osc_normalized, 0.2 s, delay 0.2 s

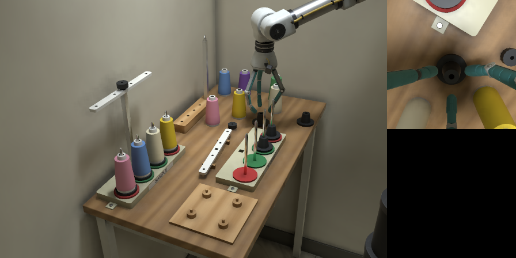R 511 -380 62, 0 0 -100, 100 9 0, 44, tips 0 -28 199, 25 14 200, -24 14 200. Base. Camera -1 799 714, 48 -72 -50, -84 -54 -4

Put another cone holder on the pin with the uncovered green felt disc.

[0.004, 0.002, -0.019, 0.000, 0.000, 0.000, 0.74, 0.000, 0.059, 0.000, -0.053, -0.032, 0.000, 0.052, -0.027, 0.000, 0.000, 0.000, 0.000]
